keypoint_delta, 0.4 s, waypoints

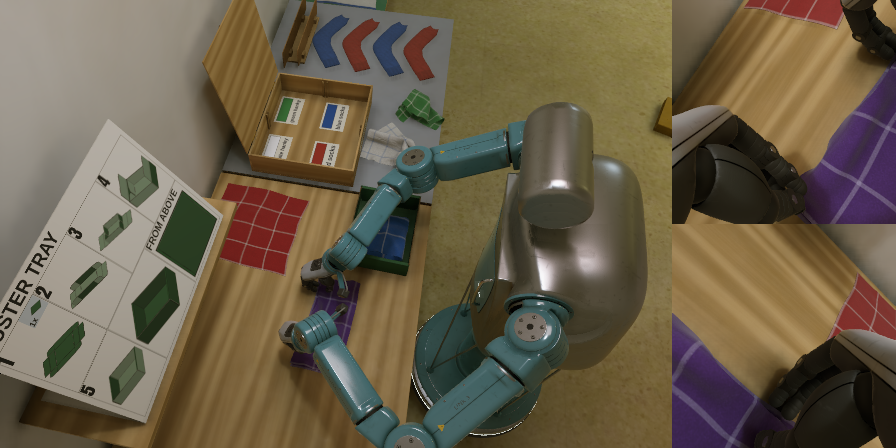R -42 1235 552, 18 98 -5, -95 19 25, 21, tips 15 29 124, 21 66 125, 4 65 125. L -77 1183 373, 24 96 -13, 84 -28 -46, 0, tips 14 -43 124, 22 -52 126, 4 -54 125. Base. Camera 1256, 0 85 52, 100 0 0

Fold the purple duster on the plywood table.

R508501498480505506503499500t500506500i500494500m500492500 L500500500504498498496500502t501497499i500503499m500500500 B499500500
